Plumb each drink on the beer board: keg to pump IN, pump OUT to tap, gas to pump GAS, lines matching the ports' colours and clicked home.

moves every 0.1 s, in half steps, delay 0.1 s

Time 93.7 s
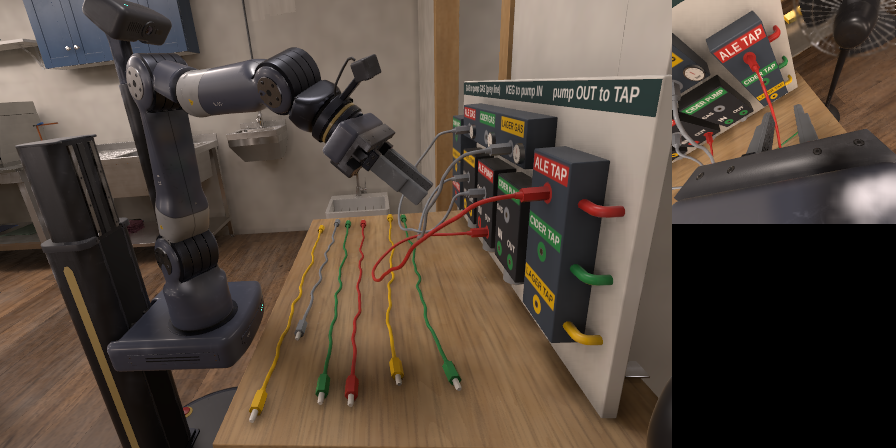C519 R522539370567566466455500411031e417490442

R443566501503538504500
R460584501502536502500
R471596499500536502500
R481604497503538504500
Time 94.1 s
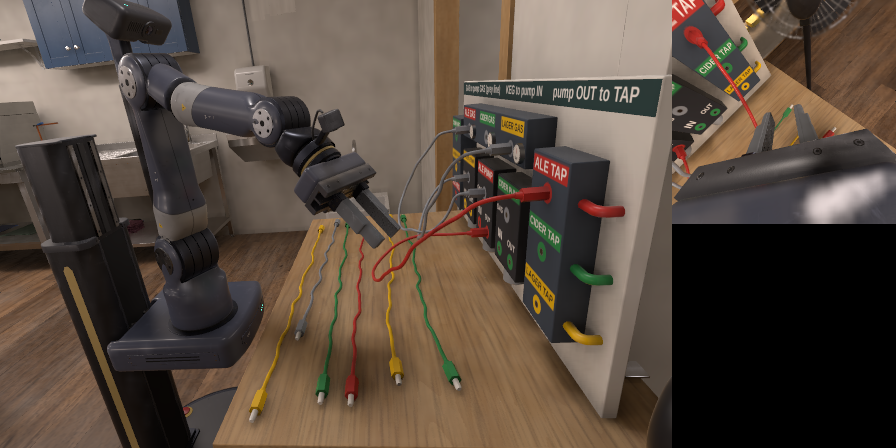C519 R513556370554567450432500427031e415489445

R487602494503540504500
R499594492502540502500
R515584491502540502500
R533574488502538502500
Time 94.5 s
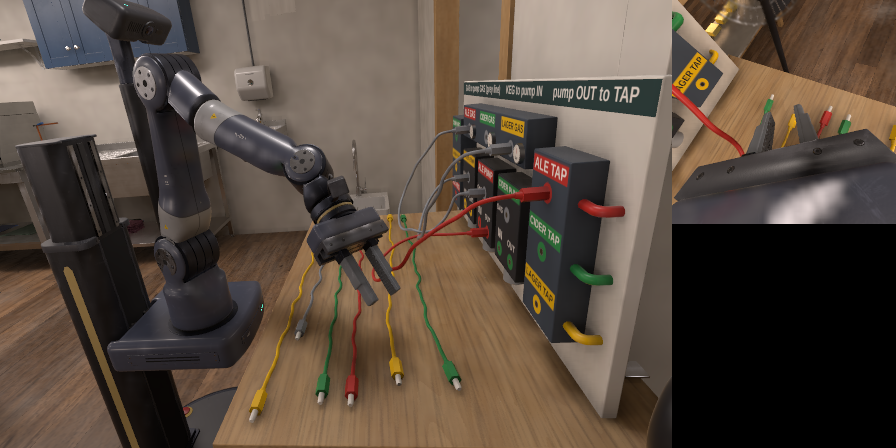C519 R514579368534570437412500453031e428492439

R546566486502538500500
R560554486502538500500
R569544486502534500500
R559532488502526500500
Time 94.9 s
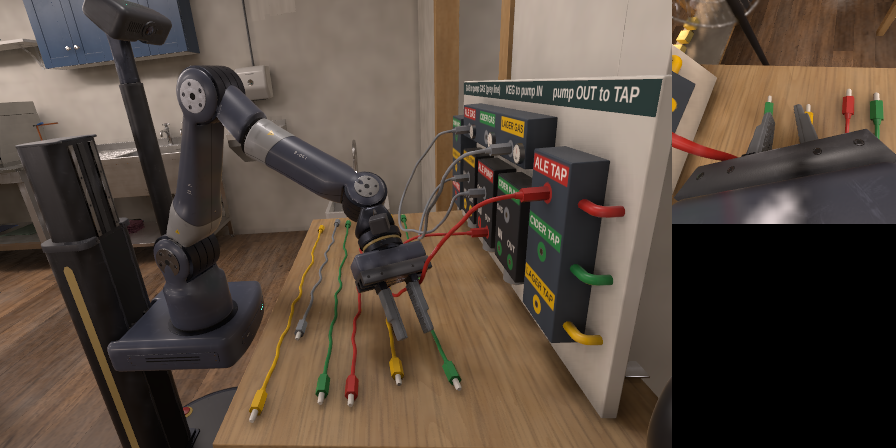C519 R526590366518570431403500475031e450501433

R541518491502518500500
R522506496
R506502499500502500500
hold
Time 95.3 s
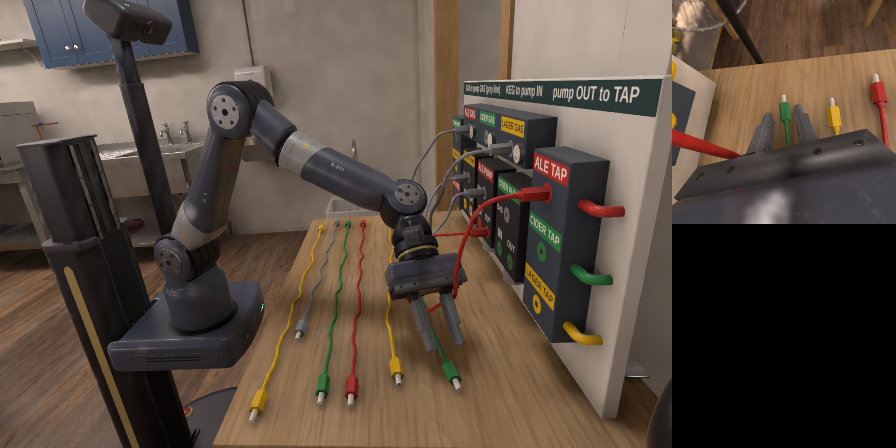C519 R532592364512571430401500483031e457506431

hold
hold
R501496482500504500477
R504496461500510500500
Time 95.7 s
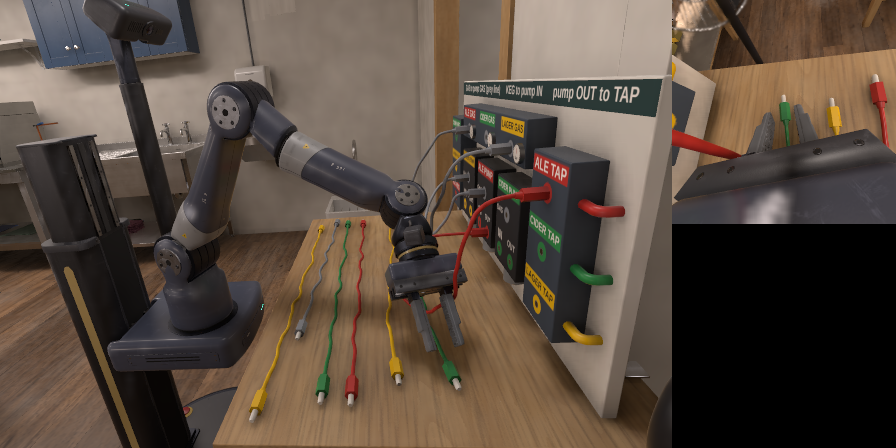C519 R532592362510571430401500486026e458507430

R505496444500512500500
R506498440500514498500
R506512448500512498500
R502528465498508500500
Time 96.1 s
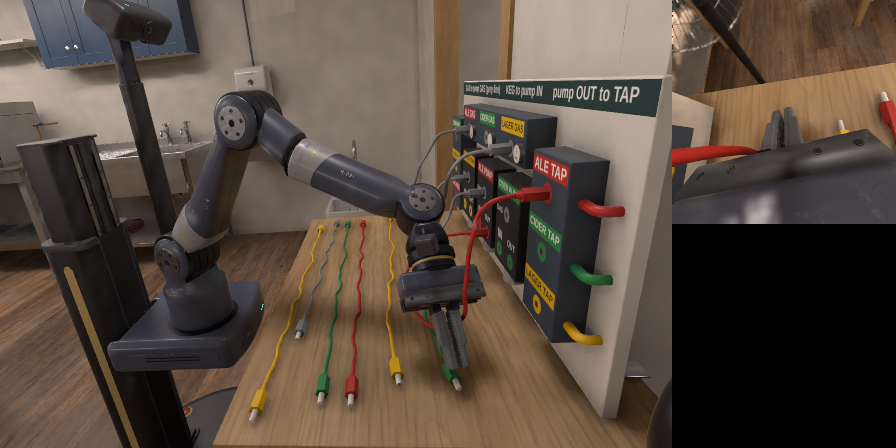C519 R533593351504571430400500494005e463512424

R499534484
R499532496500500500526
R498518500
R498506500
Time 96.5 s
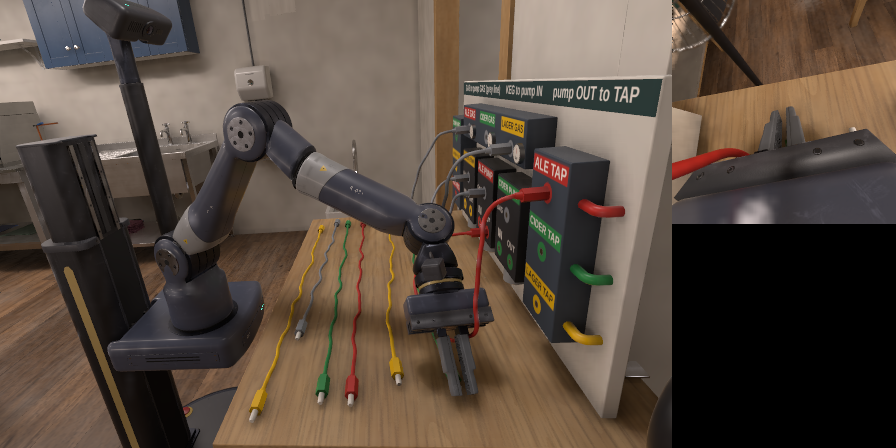C519 R533600349503571429400500495023e465515422

hold
hold
hold
hold
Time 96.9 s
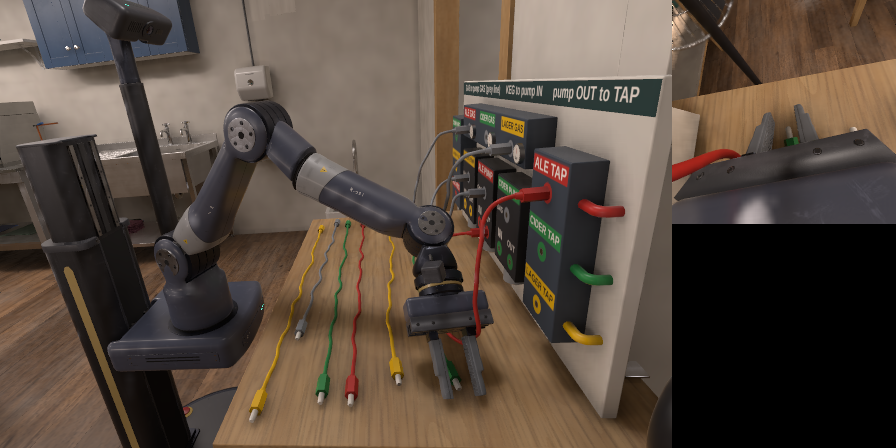C519 R533600349503571429400500495031e465515422

hold
R498498502
R497498519
R498498535
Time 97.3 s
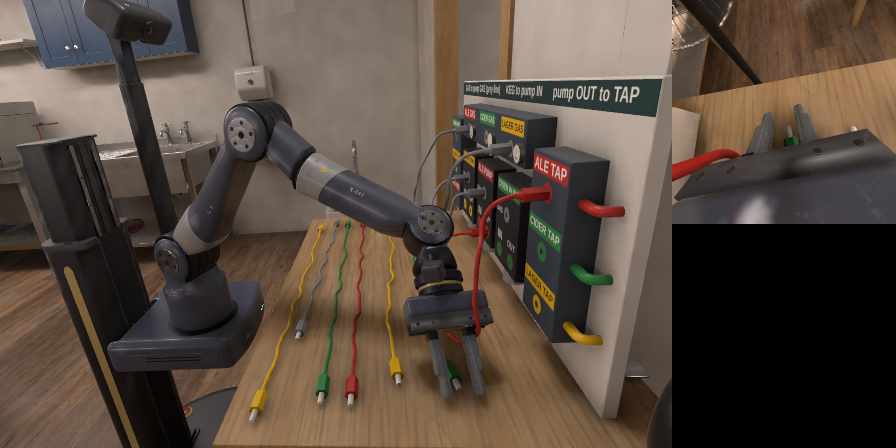C519 R533600351503571429400500495031e465515423

R497498545
R496500547
R496500535
R497500519
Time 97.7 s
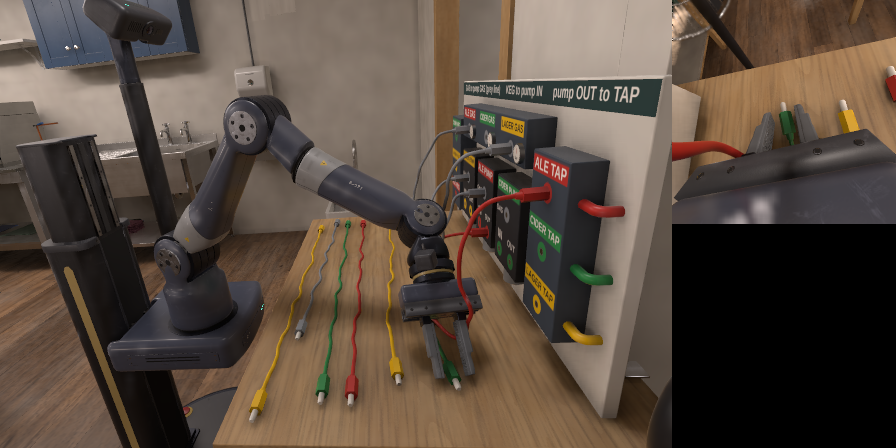C519 R533600360503570429400500495031e464512428

R497500507
R498500502
hold
hold
R498498500500500500469
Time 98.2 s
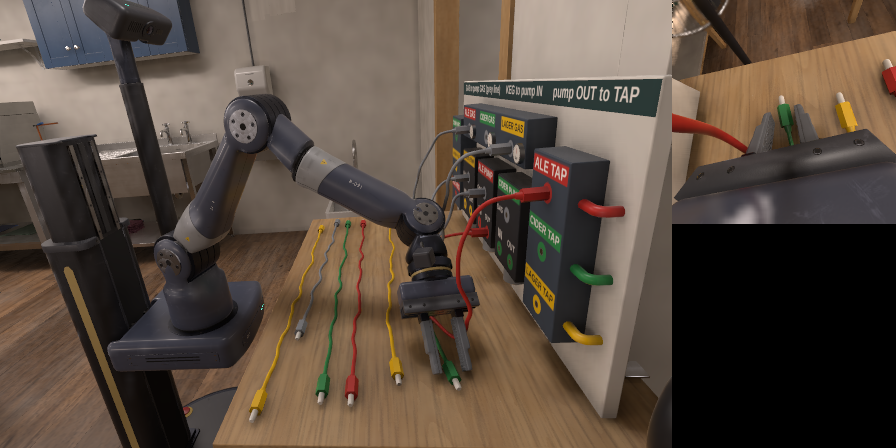C519 R533600361503571429400500495031e465512428

hold
hold
hold
hold
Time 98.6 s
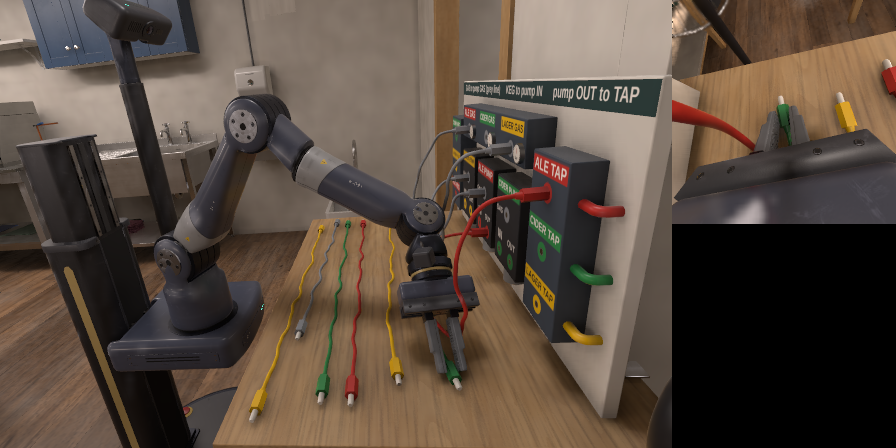C519 R533600361503571429400500495017e464512428

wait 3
R496480501
R491460506500496500500
R471444519500486498500
R449442533500474500500
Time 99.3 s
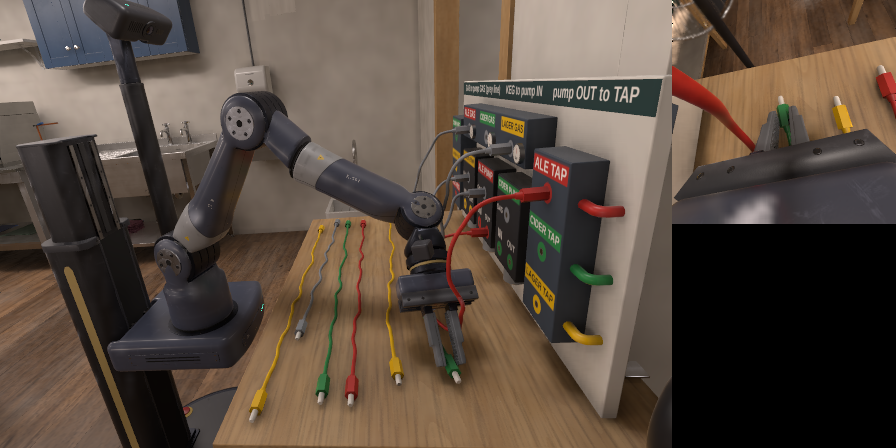C519 R532595362505571429400500493017e458507430

R436442541500468500500
R432448544500466500500
R430448544500466500500
R432450544502466500500
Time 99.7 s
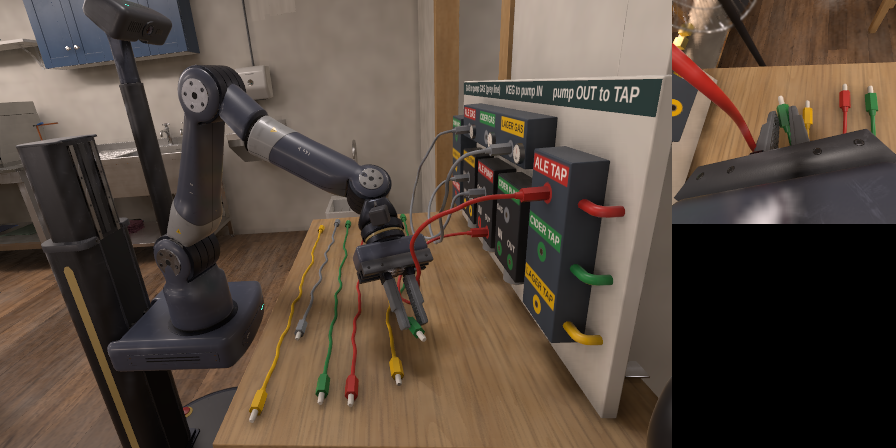C519 R518582371523570432405500468017e435494439

R437448545502464500500
R443444548500464500500
R462440549500466502500
R480436552500464502500
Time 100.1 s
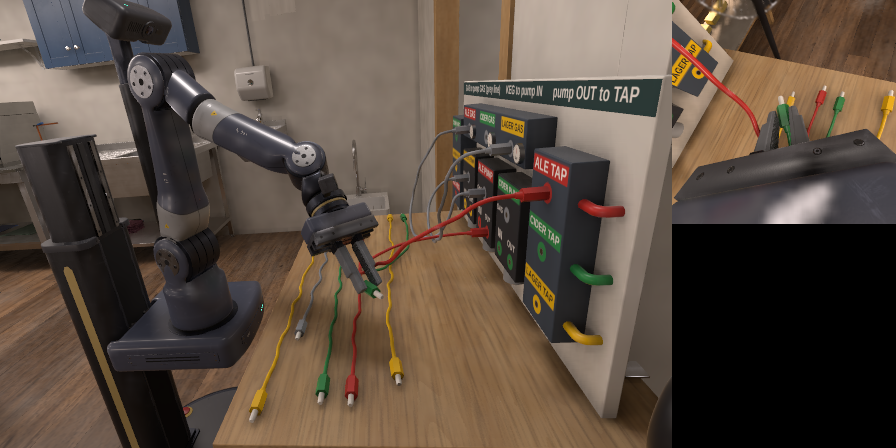C519 R504568383542570443419500441017e411489449

R503438554500464500500
R521444553500464500500
R541466550500464500500
R554492546500464500500
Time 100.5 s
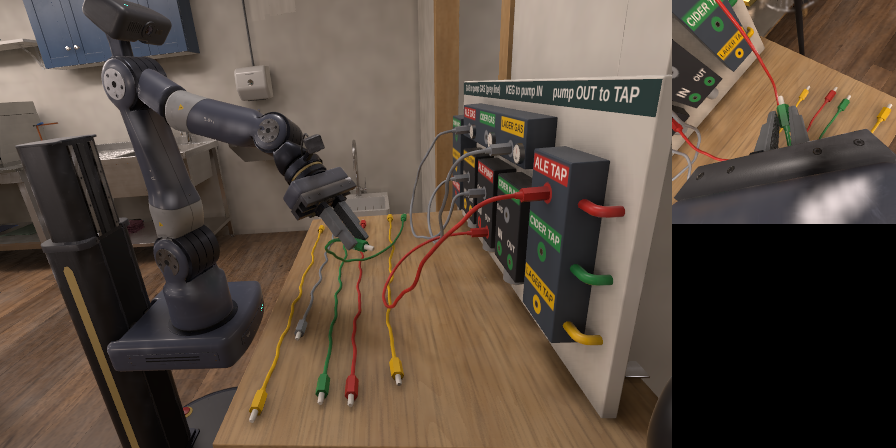C519 R507557393554570454435500424017e402489453

R566520542500464500500
R573536538500462500500
R577546538500462500500
R579548537500464500500
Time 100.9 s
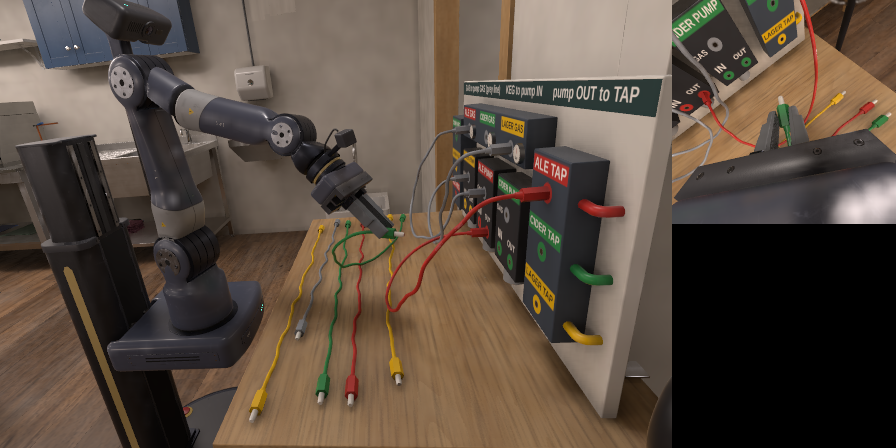C519 R523564403565571473462500408017e413489448

R579546537500464500500
R579546535500464500500
R584540528500470498500
R582530519500480498500
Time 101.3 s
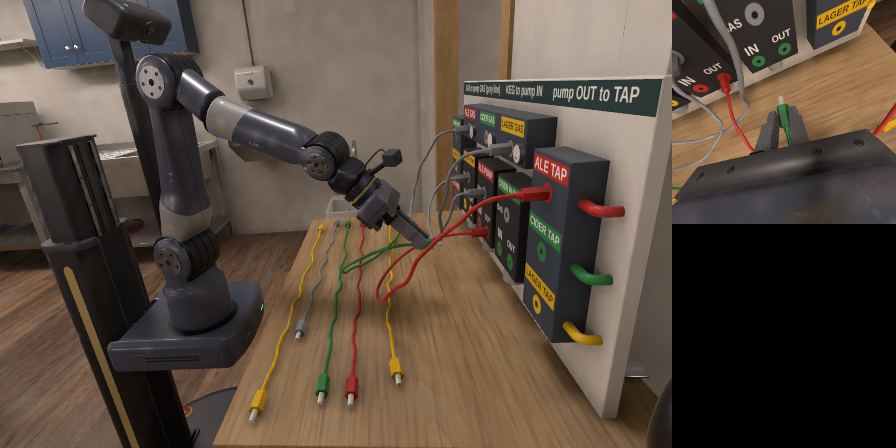C519 R541574411570571489485500401017e430492442

R568520509500488500500
R547510500
R522502498
hold
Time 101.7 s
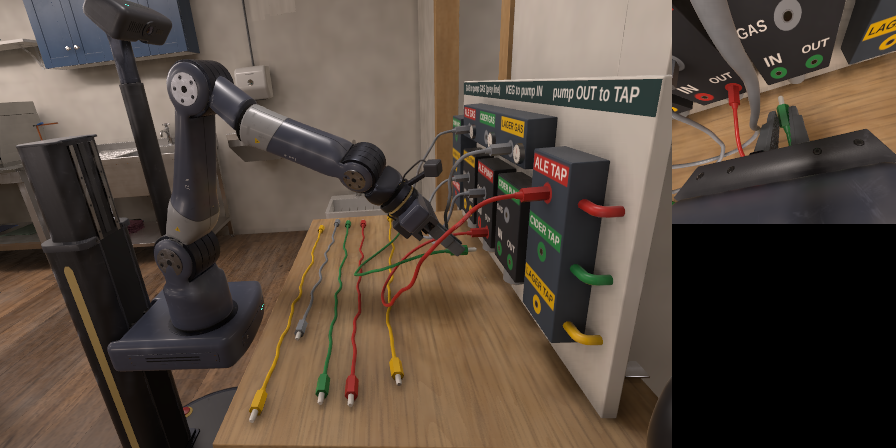C519 R552577412570571493491500400017e440495439

hold
hold
hold
R511494492
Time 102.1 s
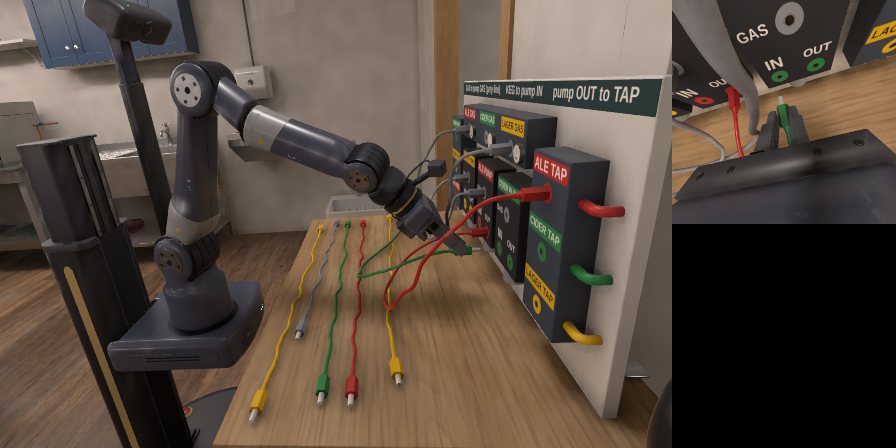C519 R552577412571571493491500400017e440495439

R522488486
R526492487
R527496493
R526498498502500500500
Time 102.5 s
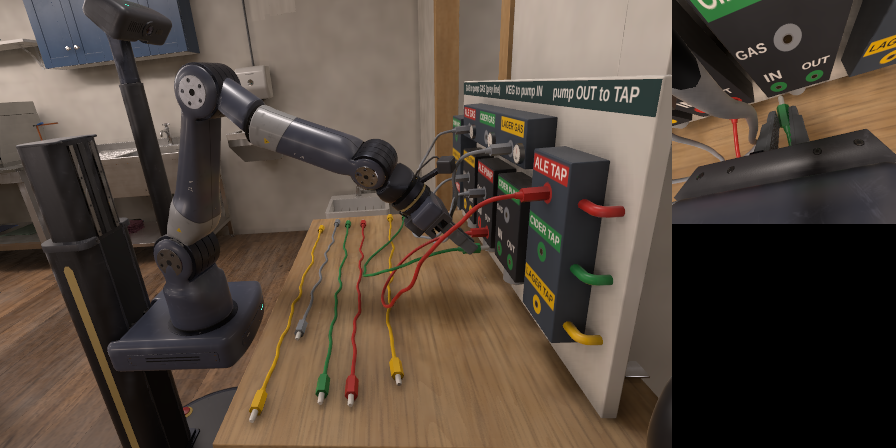C519 R557576409570571493491500400017e444497438

R524498498
R524498498
R526496498
R530496497
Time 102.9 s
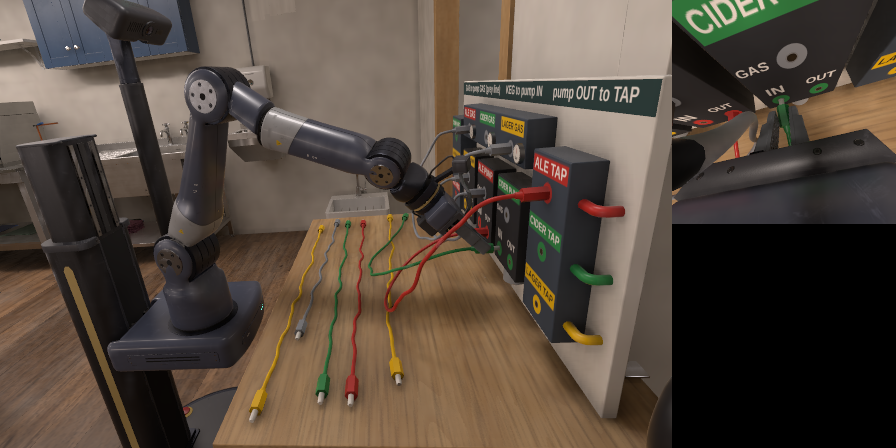C519 R562576409570571494491501400017e448499437

R530496495
R528496495
hold
hold
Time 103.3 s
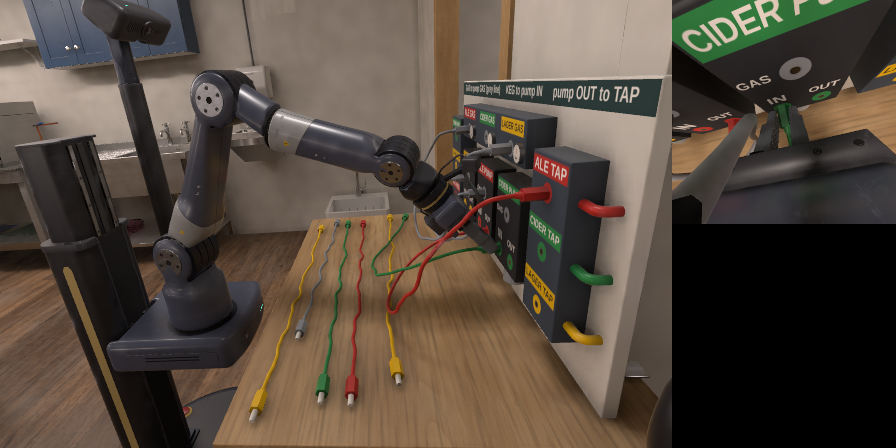C519 R564576409569572494491501400017e450501436

hold
R512496498
R506496499
R500496498
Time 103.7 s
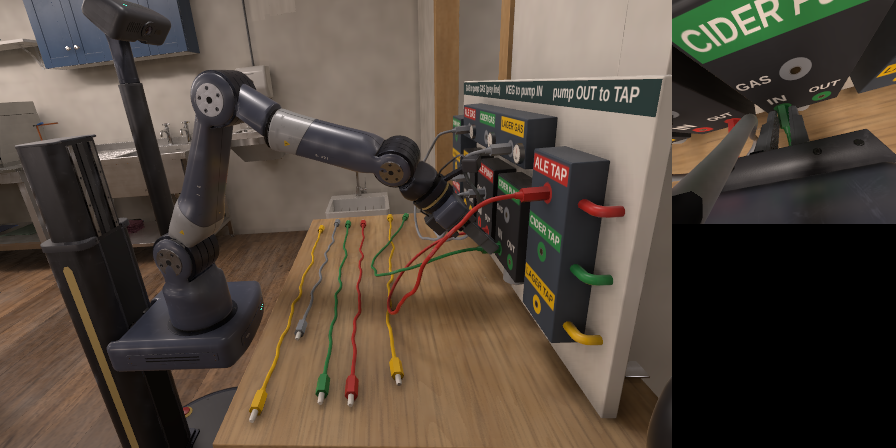C519 R564576409569572494491501400017e450500436

R496496499
R496496499
hold
hold
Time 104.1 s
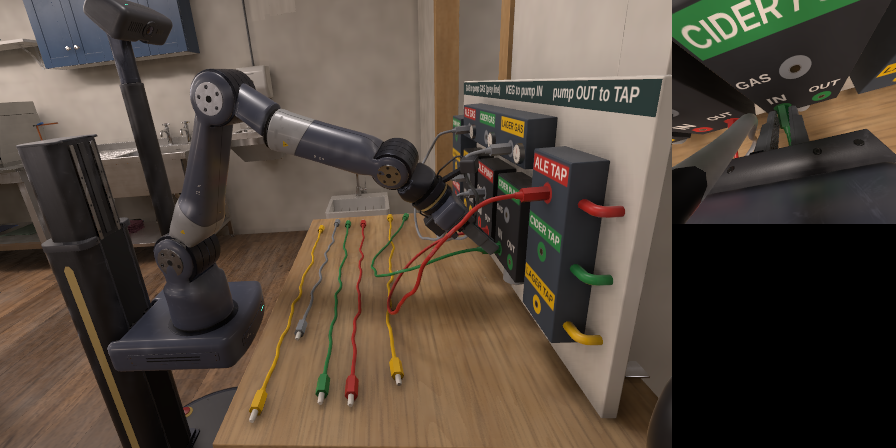C519 R564576409570571494491501400017e449500437

R496496499500500498510
R496496499500500498509
hold
hold
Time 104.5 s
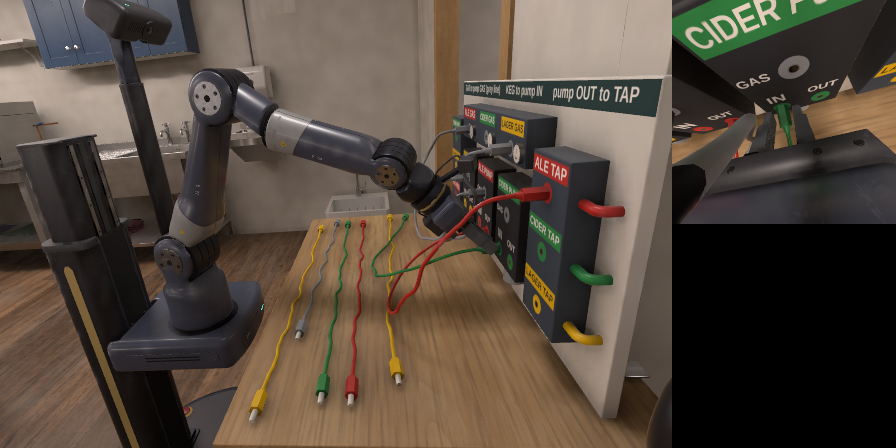C519 R564575409571570494491500400026e449500437

R488496502
R468490503
R442484504500496500505
R418486508500490500500
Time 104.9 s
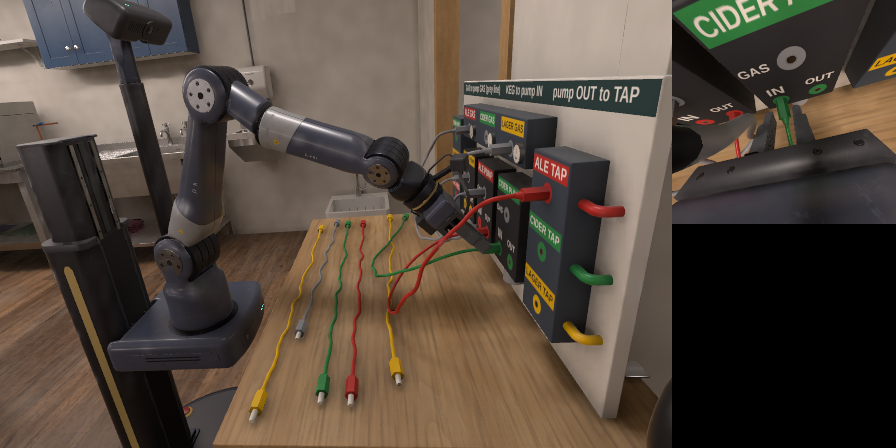C519 R557574409571570495492500400027e443497438

R402492510500486502500
R396496511500484502500
R394498510500482500500
R391498512500480500500
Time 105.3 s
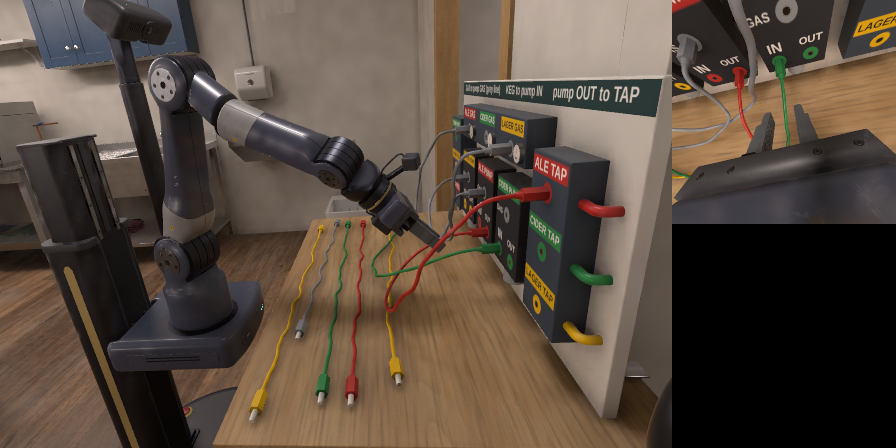C519 R535572411571570503504500400031e426491442

R392498522498480500500
R400498535498478500500
R412500553500476502500
R425500573500476502500
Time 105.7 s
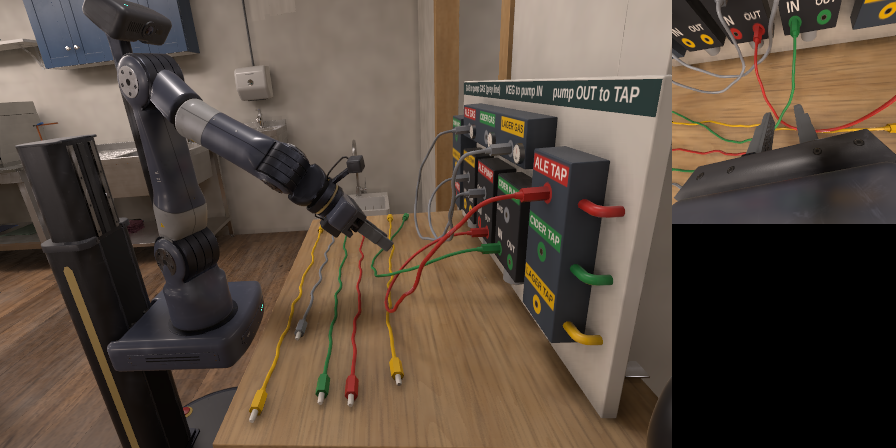C519 R513572419570570514520500402031e409489449

R447500592500476502500
R468502601500478502500
R481502607500480502500
R490500607500480500500
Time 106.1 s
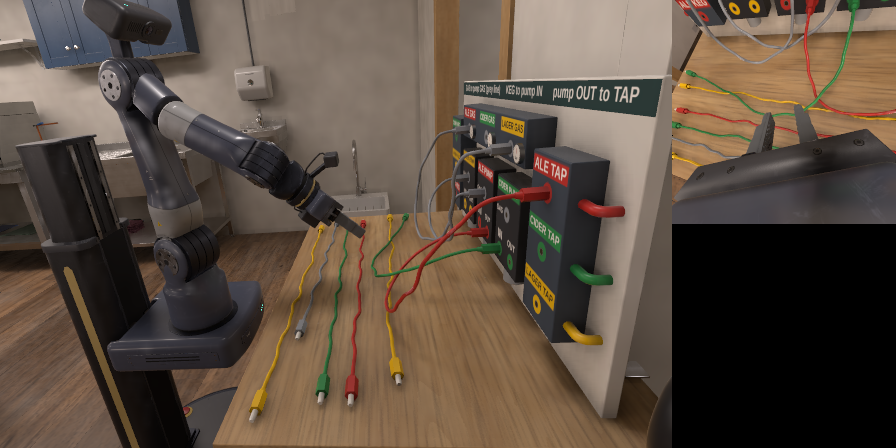C519 R505572441566571525535499406031e398489454

R494500610502480500500
R494502609502480500500
R494502609500482500500
R494500609500482500500
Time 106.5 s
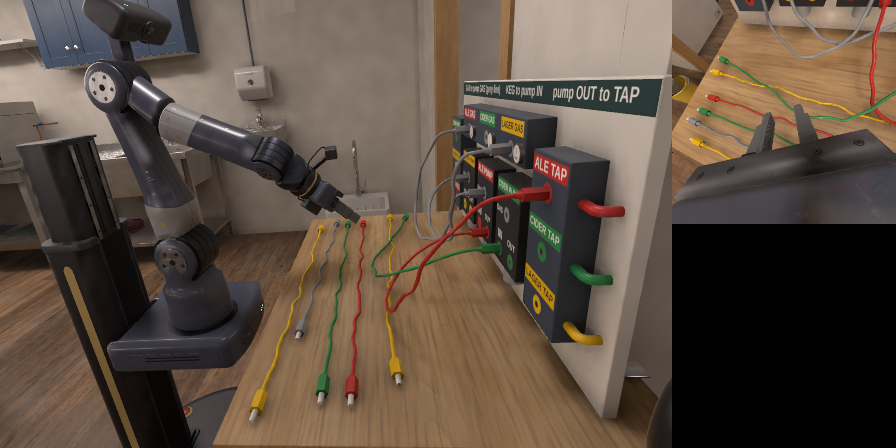C519 R504573465562571534548499412031e393490451

R494500607502480502500
R494500609502480502500
R494500610500480500500
R494500609500480500500
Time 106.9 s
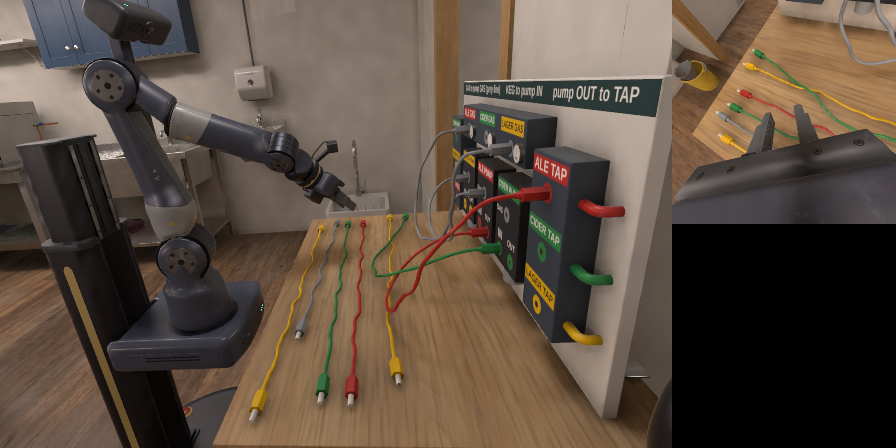C519 R502573488557571542560499420031e397489448

R498500610502480500500
R504502609502480500500
R519510602502478500500
R541520597500474500500
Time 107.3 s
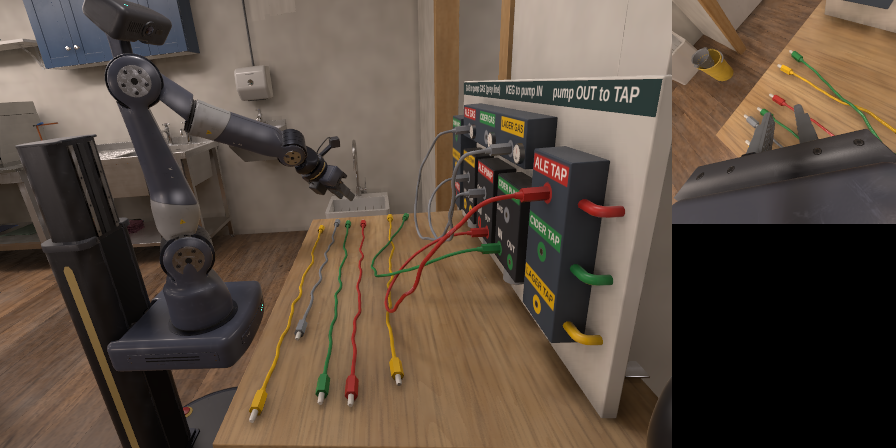C519 R503574512549571550572499431031e409489451

R563528573500474500500
R583536549502476500500
R595540525502478500500
R599542510502480500500
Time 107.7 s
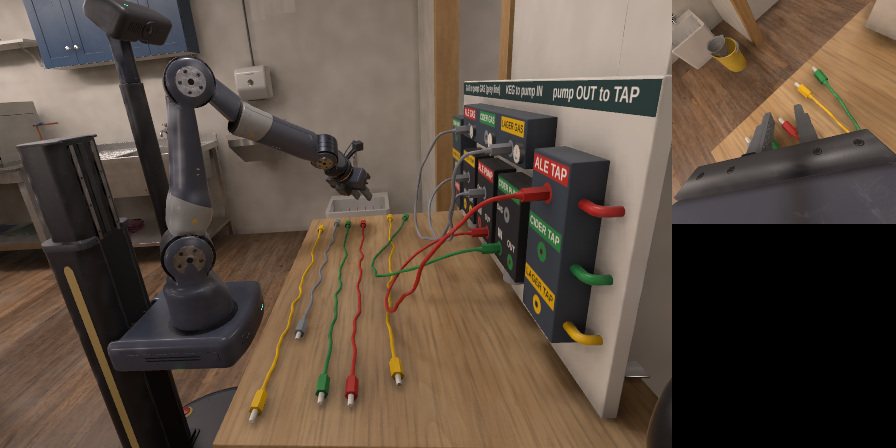C519 R522583524538571559585500447031e432493461

R600542502502482500500
R595540498500482498500
R579534499500486498500
R559526500500490500500
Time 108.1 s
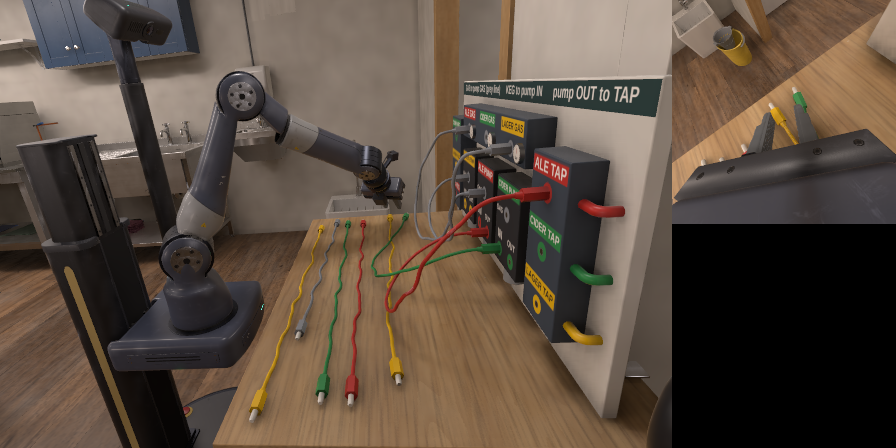C519 R540591524531571563590500456031e454503465

R534512498502494500500
R512504498
R500498498500500498500
hold
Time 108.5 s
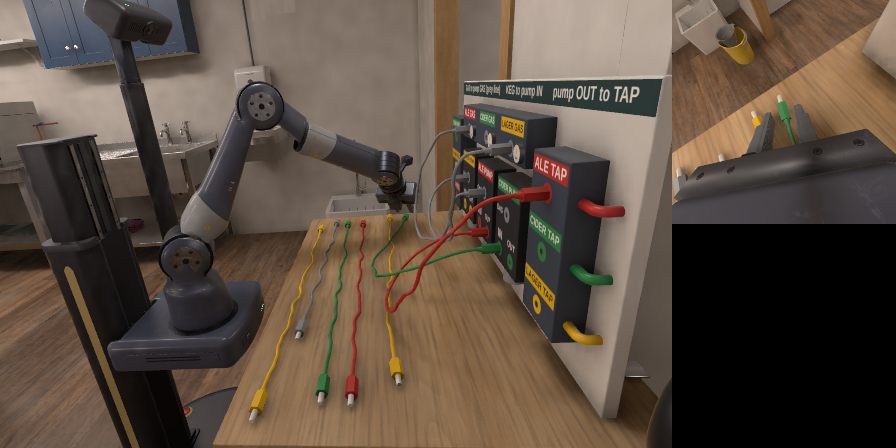C519 R544593524529571564591499459031e458506466

hold
hold
hold
R500498498
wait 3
R501512508500494500500
R503526518502488502500
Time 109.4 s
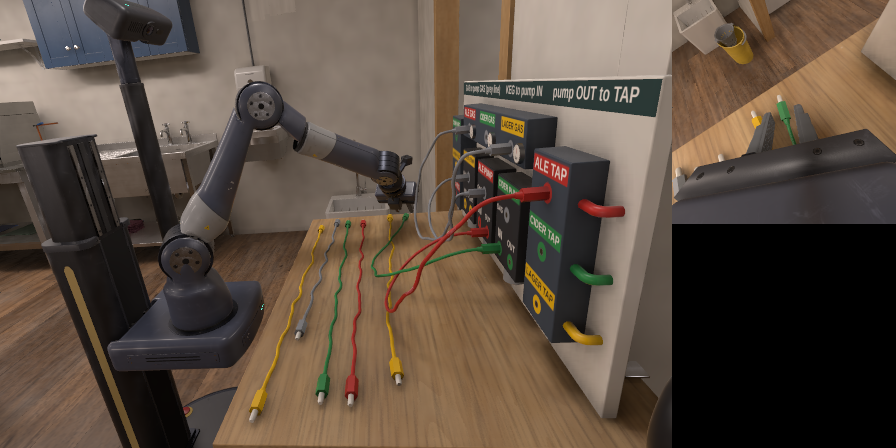C519 R544593524529571564591499459031e459507466

R503534520502488502500
R505530515
R502516510
hold
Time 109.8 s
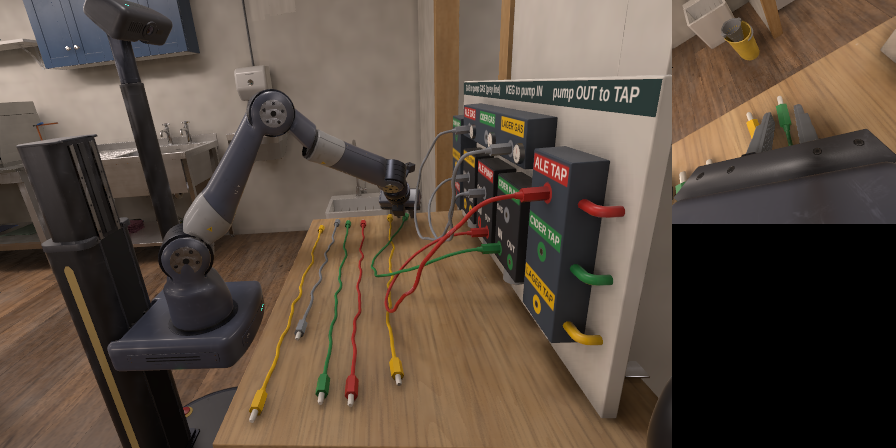C519 R546601528524571567594500466031e464511468

R498498498
R498498498500500500469
hold
hold
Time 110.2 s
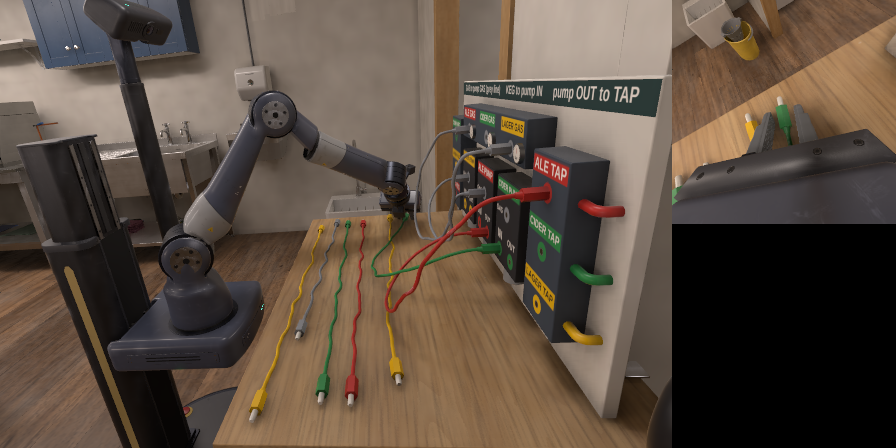C519 R545601529524571567594500465022e464511468

R500498498
hold
hold
R498498498
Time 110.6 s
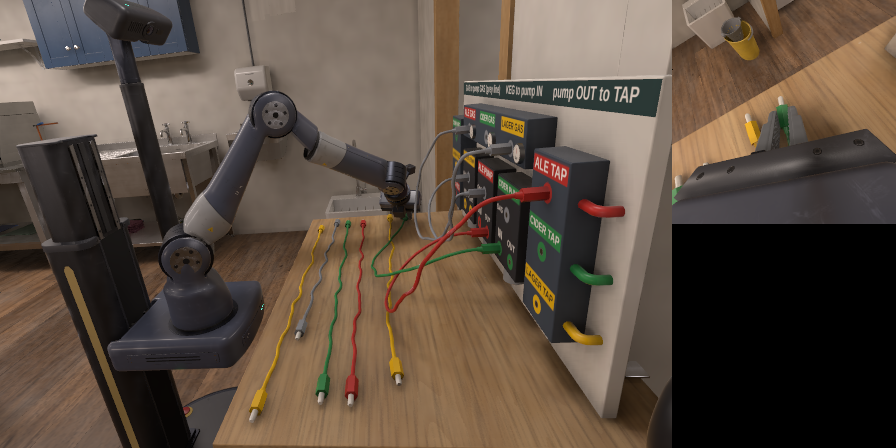C519 R546601529524571567594500465015e464511468

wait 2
R498478498
R498454498500504500500
R500436498500516500500
R500428498500526500500
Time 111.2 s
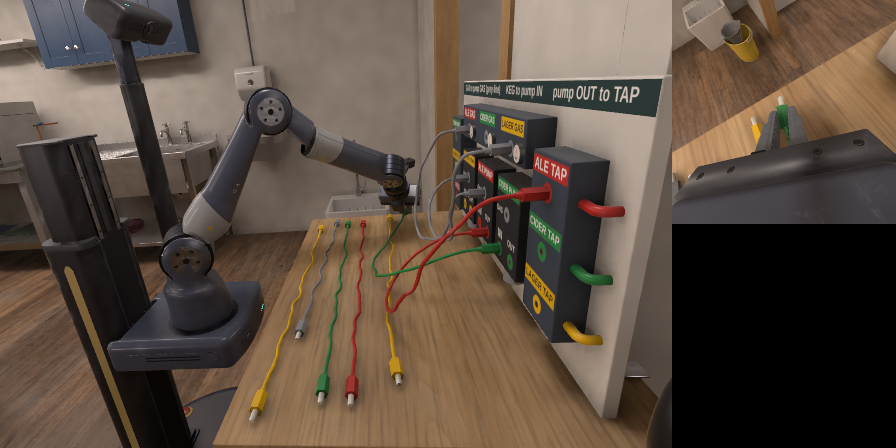C519 R546592529528571565592501460015e460507467

R499426496500534500500
R499428496500536500500
R501432494500536500500
R504432489500536500500
